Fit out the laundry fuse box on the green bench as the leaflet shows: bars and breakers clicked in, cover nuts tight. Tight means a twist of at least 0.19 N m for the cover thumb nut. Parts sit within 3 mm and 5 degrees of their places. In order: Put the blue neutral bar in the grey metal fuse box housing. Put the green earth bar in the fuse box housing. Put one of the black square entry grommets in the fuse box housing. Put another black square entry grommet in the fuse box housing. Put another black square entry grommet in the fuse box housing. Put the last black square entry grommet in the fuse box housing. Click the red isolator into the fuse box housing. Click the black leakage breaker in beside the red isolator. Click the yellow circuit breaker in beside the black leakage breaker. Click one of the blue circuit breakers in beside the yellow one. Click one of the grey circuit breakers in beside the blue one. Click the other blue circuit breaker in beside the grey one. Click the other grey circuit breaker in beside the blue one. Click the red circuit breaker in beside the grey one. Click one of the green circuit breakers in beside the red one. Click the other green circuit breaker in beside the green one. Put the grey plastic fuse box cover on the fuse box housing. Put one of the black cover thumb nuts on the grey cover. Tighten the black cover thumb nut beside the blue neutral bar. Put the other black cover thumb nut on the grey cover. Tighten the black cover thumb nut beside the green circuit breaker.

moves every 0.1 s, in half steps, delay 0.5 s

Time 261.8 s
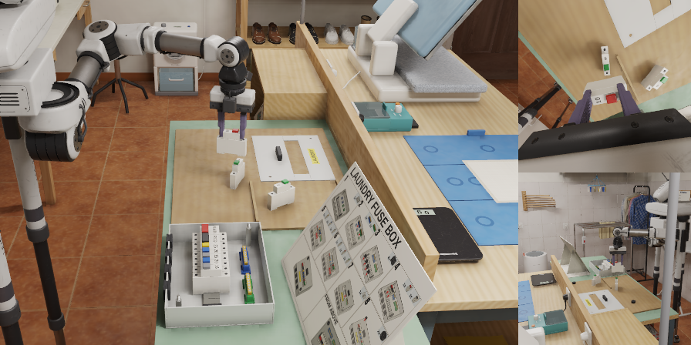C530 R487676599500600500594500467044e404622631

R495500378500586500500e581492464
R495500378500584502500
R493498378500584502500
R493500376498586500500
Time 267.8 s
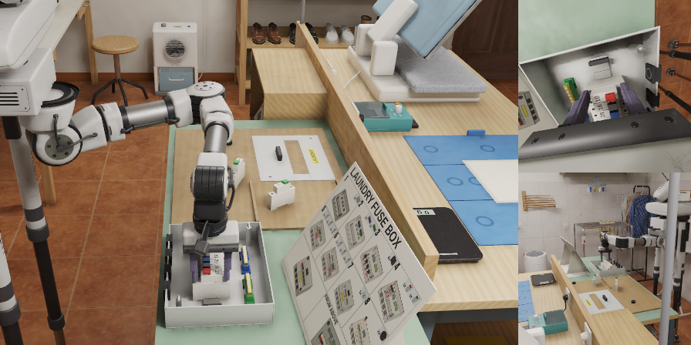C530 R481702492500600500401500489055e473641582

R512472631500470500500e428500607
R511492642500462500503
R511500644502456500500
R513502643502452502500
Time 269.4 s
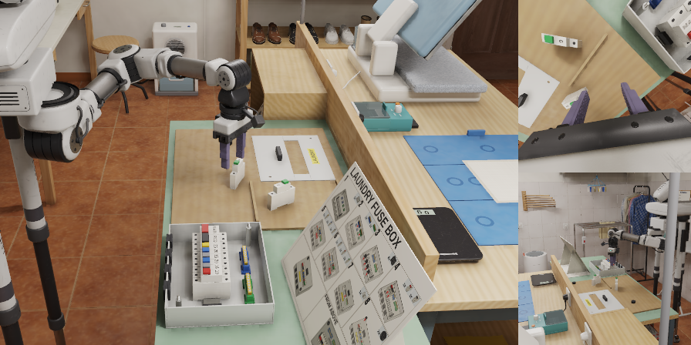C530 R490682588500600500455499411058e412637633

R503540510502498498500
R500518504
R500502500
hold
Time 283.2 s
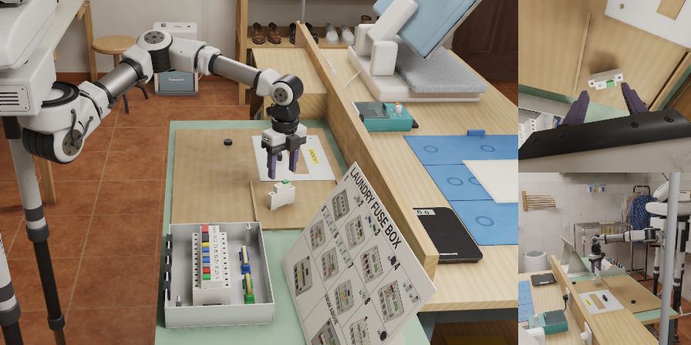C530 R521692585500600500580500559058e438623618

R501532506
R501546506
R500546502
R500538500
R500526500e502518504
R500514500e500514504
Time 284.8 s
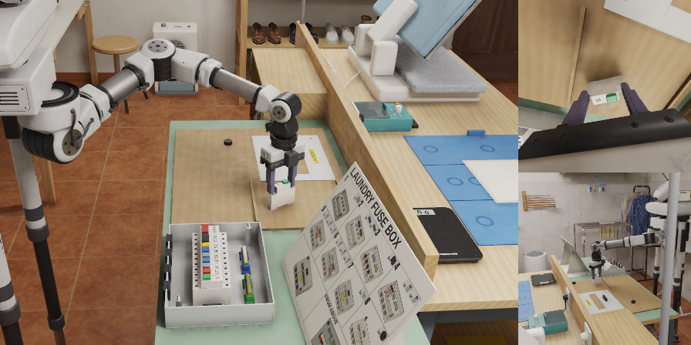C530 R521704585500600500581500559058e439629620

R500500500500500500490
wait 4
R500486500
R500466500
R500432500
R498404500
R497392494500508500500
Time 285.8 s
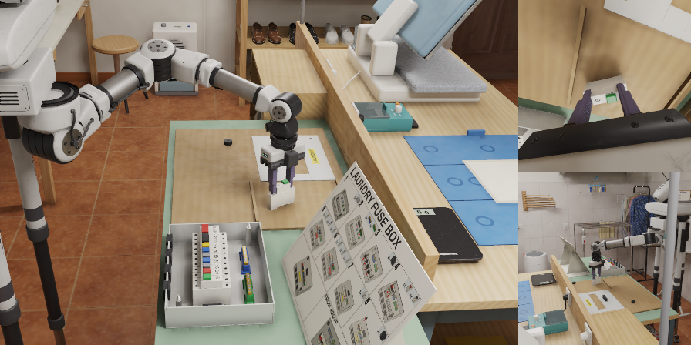C530 R521704585500600500581500559044e439629620

R495402486500520500500
R489434473500542500500
R484466457500562500500
R476490438500574502500
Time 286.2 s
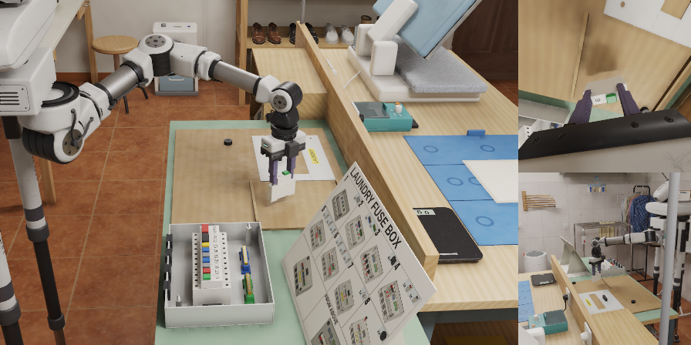C530 R521692585500600500581500559044e437623619

R473498424502580502500
R468500417502582500500
R468500413500584500500e520516494
R468500411500584500500
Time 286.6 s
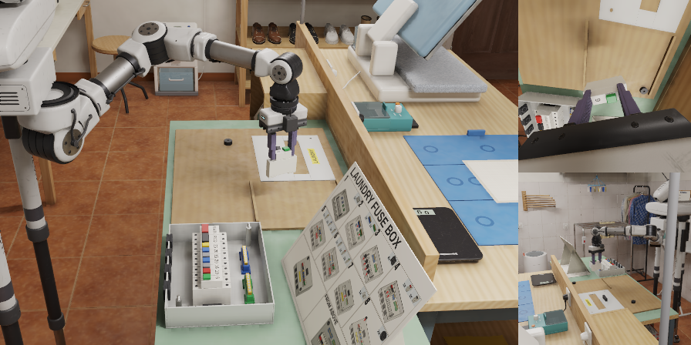C530 R519677580500600500594500535044e436617617

R468502411500582502500
R466500411500582502500
R466500411500582500500
R466500411500584500500
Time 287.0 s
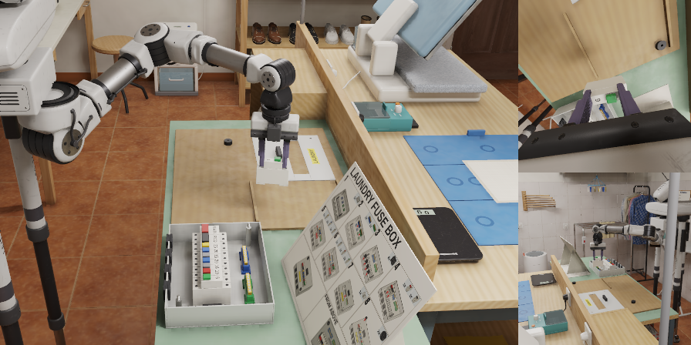C530 R513676563500600500597500476044e439619616

R468500411500584502500
R468500413500582502500
R468500413500582500500
R466500413500582500500e546522458
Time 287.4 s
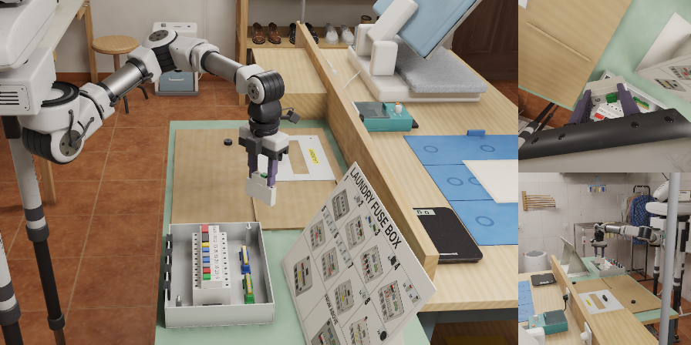C530 R506676545500600500566500425044e446621612

R466498411500582500500e548522451
R468500411500582500500e547518445
R468500411500584500500e545510440
R466500411500584502500e544512436
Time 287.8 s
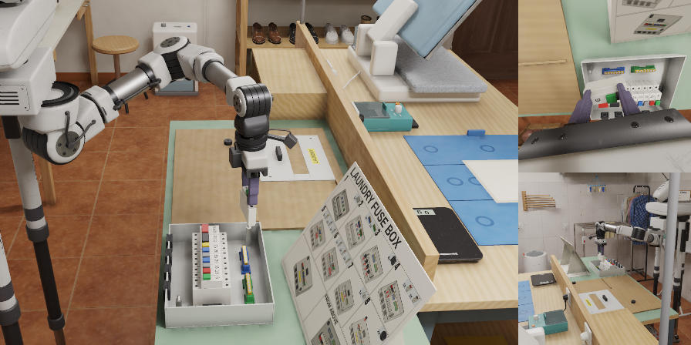C530 R499677526500600501512501401044e454623604

R468498413500582502500
R470498416500582500500
R471502420500582500500
R476512434500576500500
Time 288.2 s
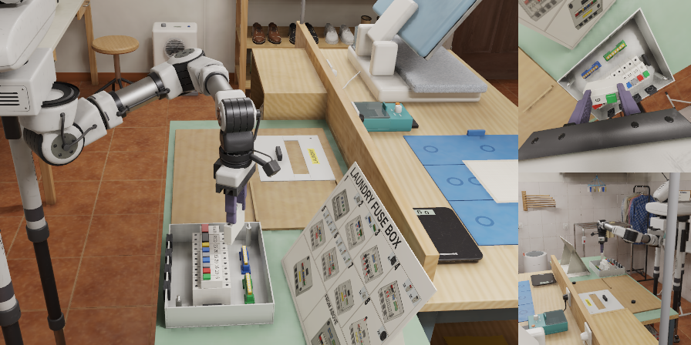C530 R492677508500600501453501412044e464627593

R481530450498568500500
R489558471498548500500
R495580484500528500500
R497580494
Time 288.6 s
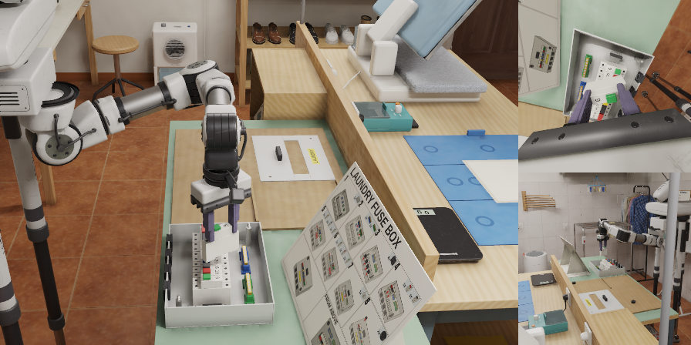C530 R485677490500600501411500454044e472629578

R500566498
R500538502
R500514502
hold
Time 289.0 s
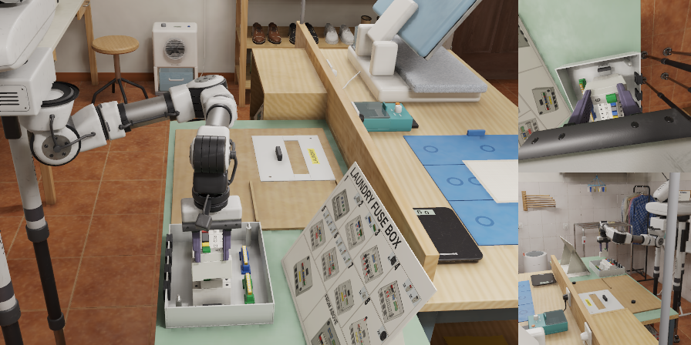C530 R483688483500600500401500489044e476636572

hold
hold
hold
hold
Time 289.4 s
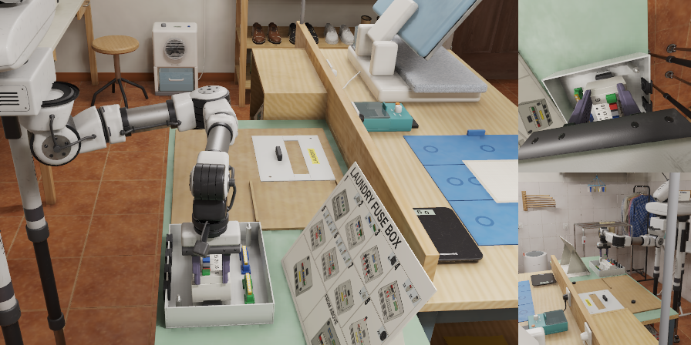C530 R482697482500600500401500490044e476640572

R500502504
R501506506
R501510506
R500512502
R500516500
R500520500
R500518500
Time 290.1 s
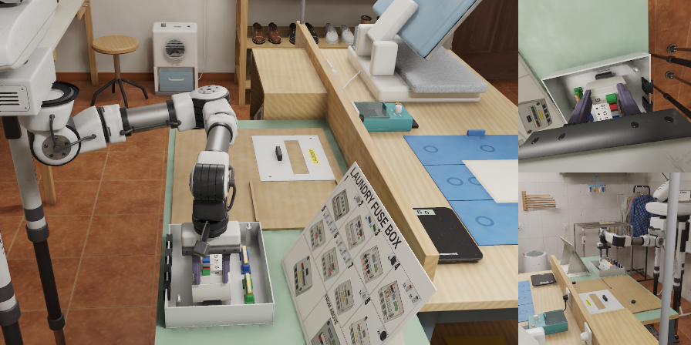C530 R482697483500600500401500489044e476640573

R500514500
R500514500
R500514500
R500516500
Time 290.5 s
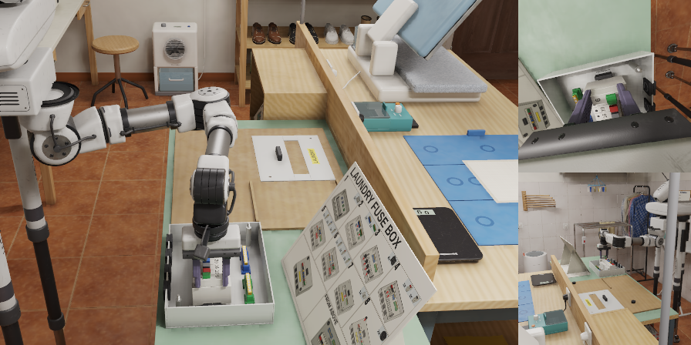C530 R482701483500600500401500489044e476642573

R500518500e500514502
R500524500e500518502
R500530500e502520500
R500530500
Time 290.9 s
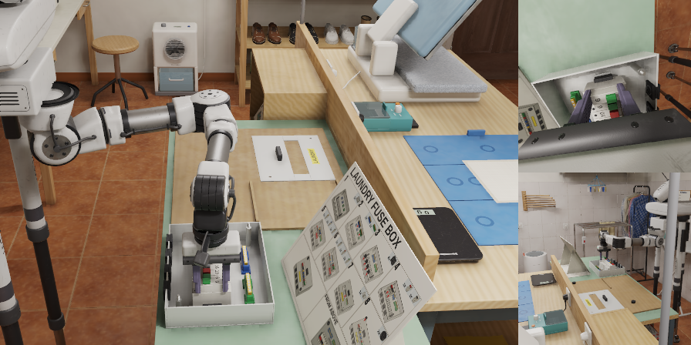C530 R482704483500600500401500489044e476644573

R500528500
R500520500
R498510500
R498500500
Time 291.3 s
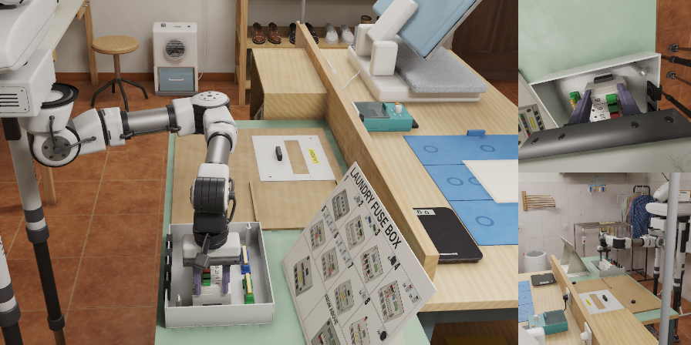C530 R483705483500600500401500489044e477645573

R498492500
hold
hold
hold
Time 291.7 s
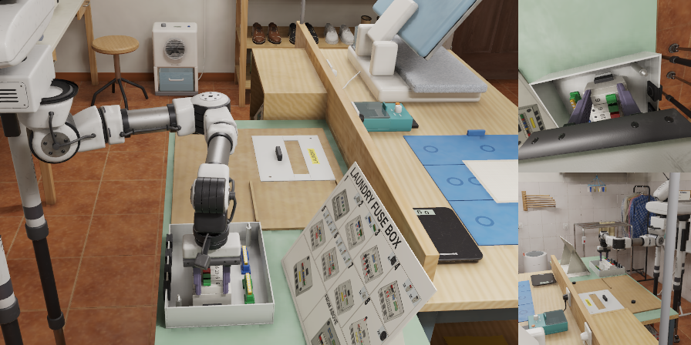C530 R483705483500600500401500489044e477645573

R498492498500502500511
hold
hold
hold
hold
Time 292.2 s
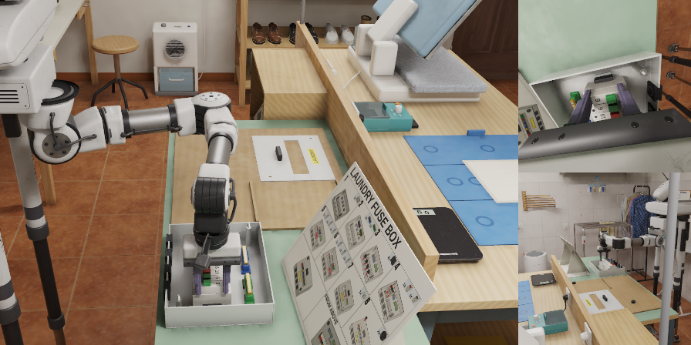C530 R483705483500600500401500489044e477645573

R500502502500500500500
hold
R500500500
hold
hold
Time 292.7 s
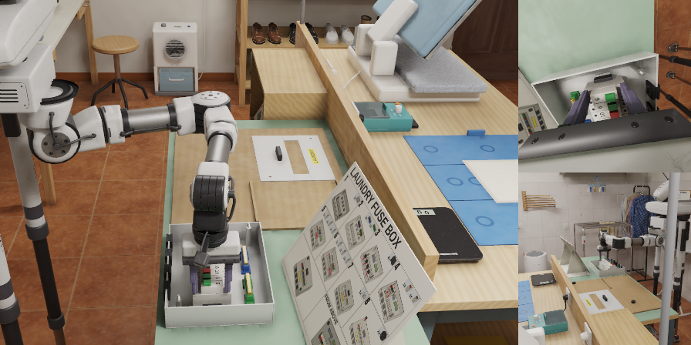C530 R482703483500600500400500490055e477644573

hold
R500484500
R500466502
R501440510500496500500
R504428524500488500473
R513444557500474500500
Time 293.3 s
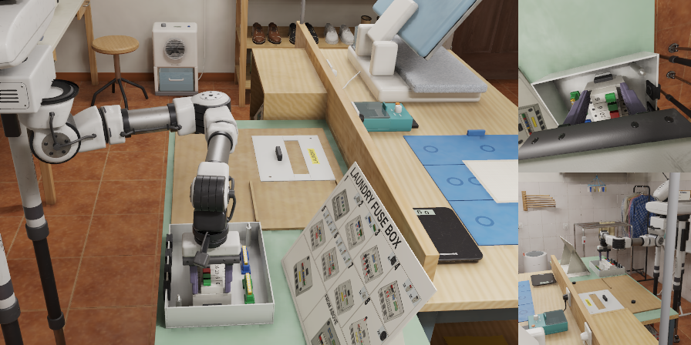C530 R482704483500600500401500490055e477644573

R520472589500458500500
R527492616500442500500
R530498630500432500500
R531500636500426500500e430504607
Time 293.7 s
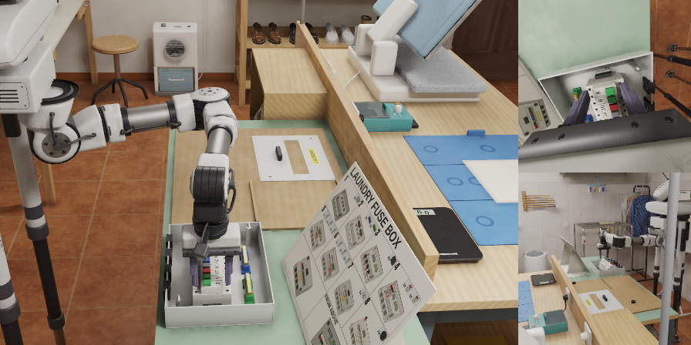C530 R483695485500600500401500488055e475638575

R531500636500426500500
R532502634500426502500
R533500636500426502500
R531500636500426500500
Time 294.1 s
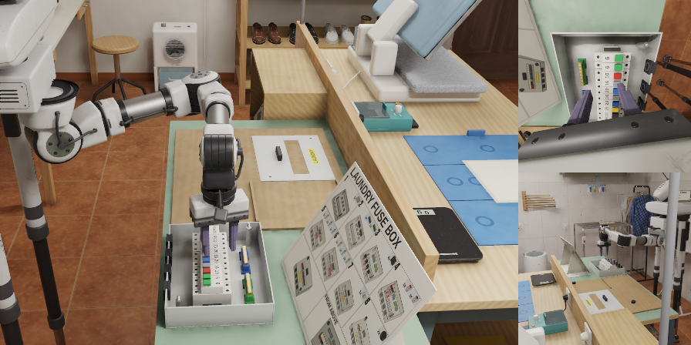C530 R487689504500600500410500456031e466636595

R531500636502428500500
R532500634502428500500
R532500634500428500500e437500538
R530500634500426500500e441502534
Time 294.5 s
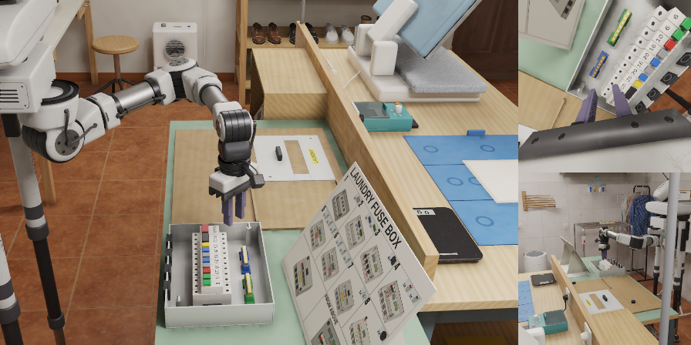C530 R494689532500600499446499416028e449636614

R531500636500426500500e448502527
R532498634502426500500e458498520
R532498634502428500500e471500513
R532498634502428498500
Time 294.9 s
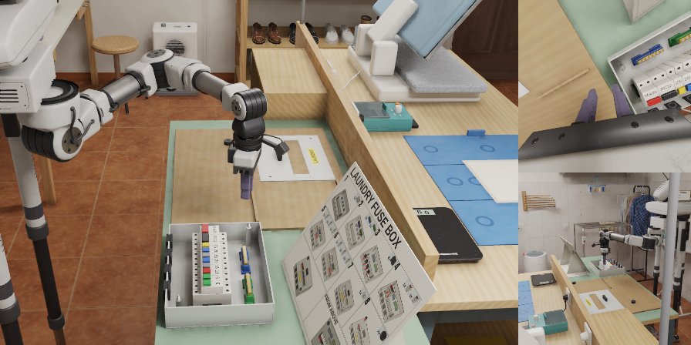C530 R500689560500600500496500400028e434636624

R531500636500426498500
R533498636500426500500
R532498634500428500500
R532498634502428498500
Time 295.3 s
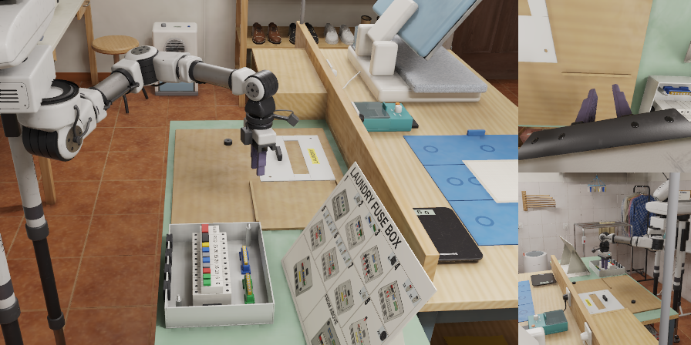C530 R507689589500600499548500412028e426636629

R532500632502428498500
R532502624502436500500
R528512608502446500500
R521538576502462498500
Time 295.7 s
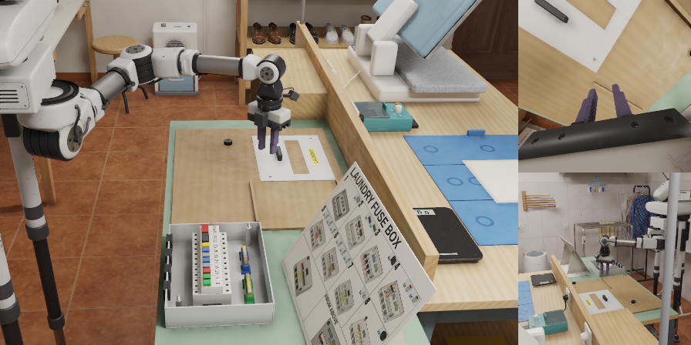C530 R513689617499600499586500449028e425636629

R514564545502480498500
R508574519502492500500
R507564505
R502538500
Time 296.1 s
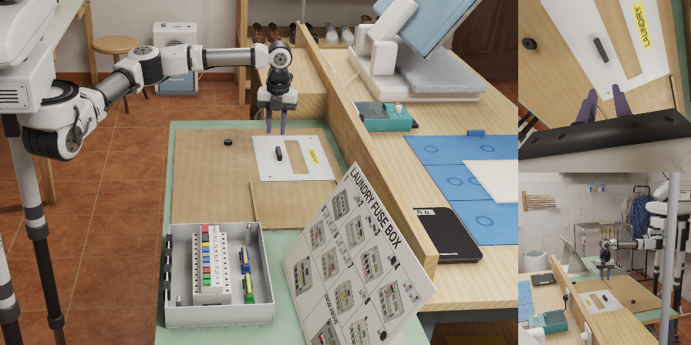C530 R519690644499600499600501496028e433637625

R500514498
hold
R502500500
hold
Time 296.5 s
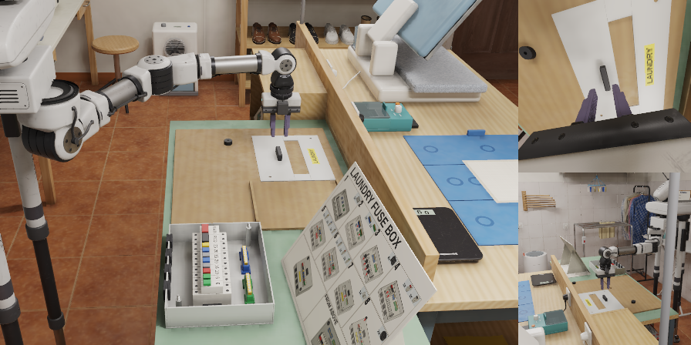C530 R522702653500600500599500511028e436644624

hold
hold
R500514500
R500528500498500502500
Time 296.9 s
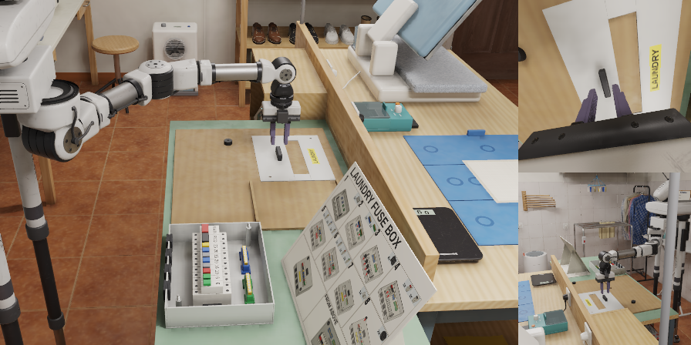C530 R522705652500600500599500510028e436644625

R502540502
R502540502
R500534500
R500522500
R500512500
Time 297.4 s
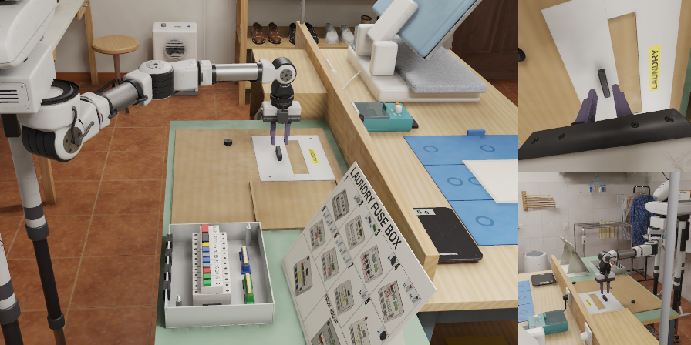C530 R522707652500600500599500510028e436646624

hold
hold
hold
R500500500500500500472
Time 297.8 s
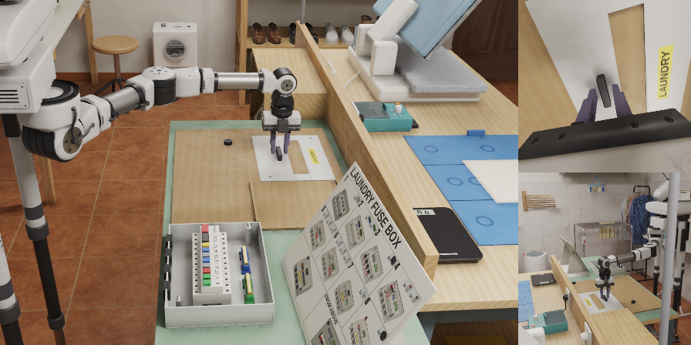C530 R522714653499600499599501510028e437649624

hold
hold
hold
hold
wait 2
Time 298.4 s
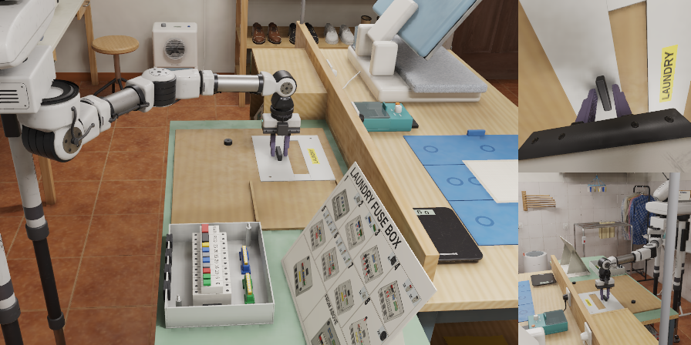C530 R522716653499600499599501510028e437650624

hold
R500484500
R500462500
R500426500
R498396498
R493384491500506500500
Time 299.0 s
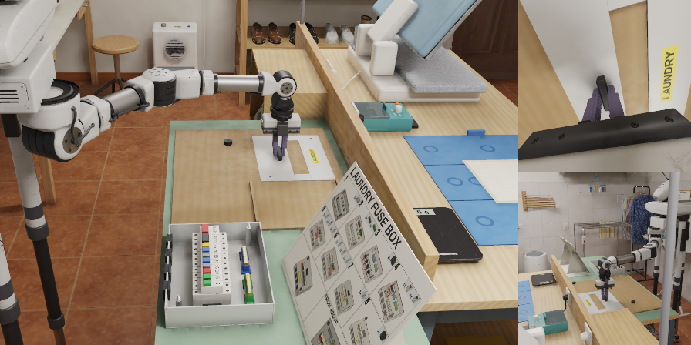C530 R522716653499600499599501510014e437650624

R484394479500516500500
R464428455500534500500
R445462431500552500500
R434488412500564500500e413494536
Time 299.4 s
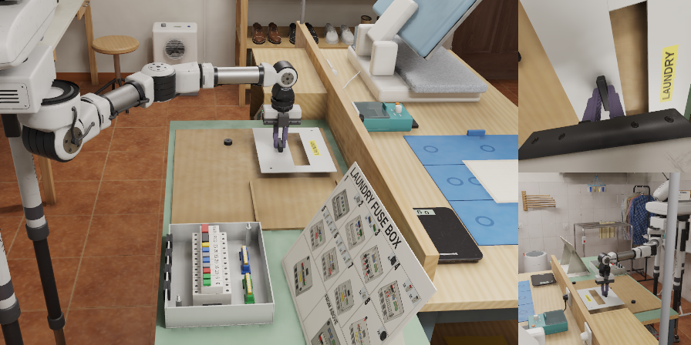C530 R522702653499600500599501510014e437643624

R433498402500570500500e423506531
R436502395500572502500e434504522
R440502393498572502500
R444502391498572502500
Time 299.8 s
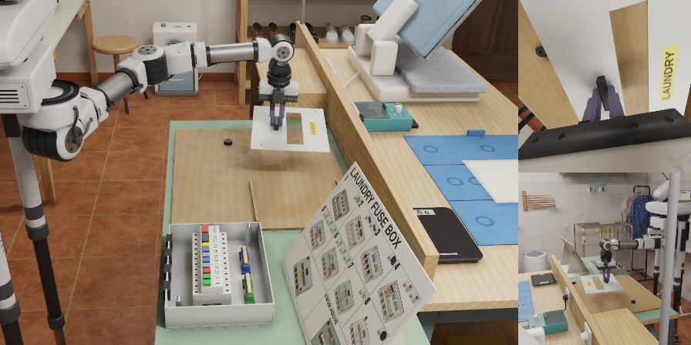C530 R515686644499600500599501487014e427634628

R447502388498572500500
R453502384498572500500
R457500381498572500500
R465500381498574502500
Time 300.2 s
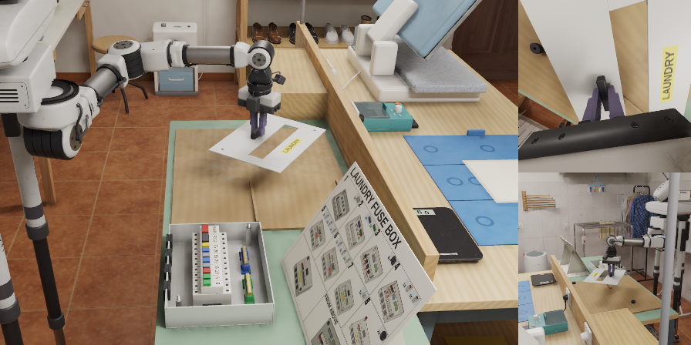C530 R502686623499600501580501440014e413634633

R471500378498574502500
R477502378498572500500e545510490
R483500377498572500500e559510484
R489500377498572500500e572510477
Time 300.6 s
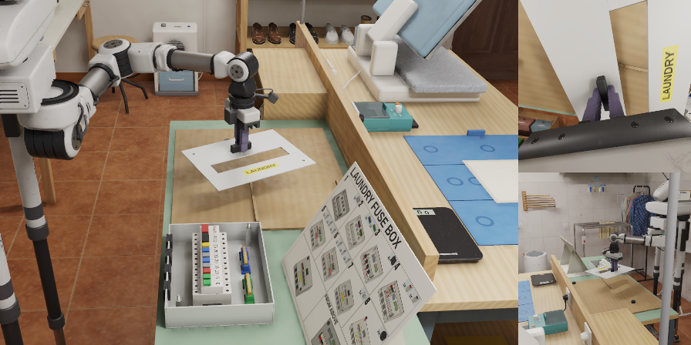C530 R492686600500600501540501408014e409634634

R493500376498572500500
R498500376498572500500
R505498377500572500500
R509498377500570500500
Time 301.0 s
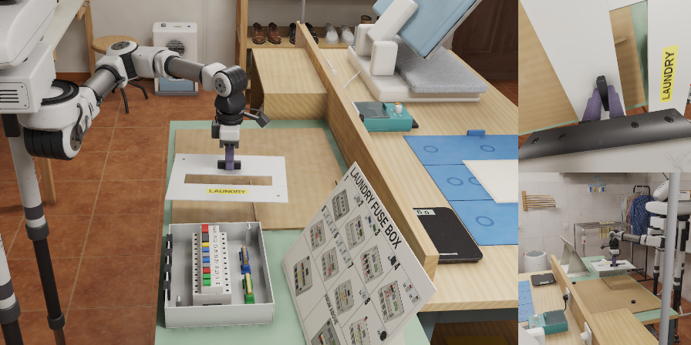C530 R486686575500600501488501401014e417635632

R513500378498570500500
R519500380498572502500
R523500381500570500500
R526508391500564500500e580512414
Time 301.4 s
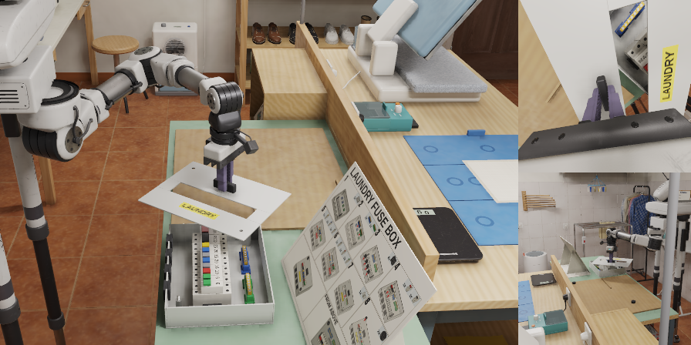C530 R486686549500600501439501421014e436636623

R524522409498554500500e562522428
R517540442498536500500e538530454
R510550473500518500500
R503538492
